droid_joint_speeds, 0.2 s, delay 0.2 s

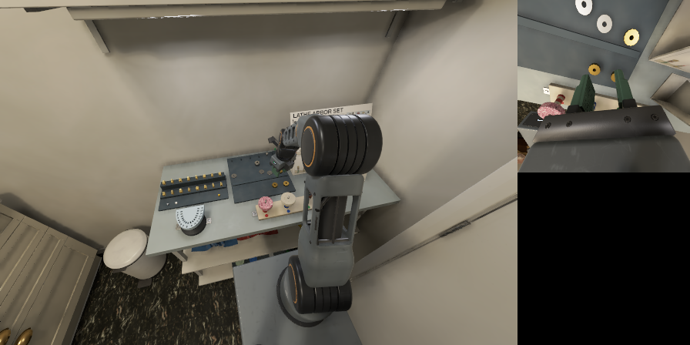R joints 11 20 112 8 41 -41, 496 -66 101, 15 7 -99, 42 -91 0, 35. Torso joints 488. Base. Camera 16 147 664, 65 -16 -75, -24 -97 0

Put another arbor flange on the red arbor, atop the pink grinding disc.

[-0.28, 0.67, -0.87, -0.22, 0.43, 0.16, 0.63, 0.000, 0.000, 0.000, 0.00]
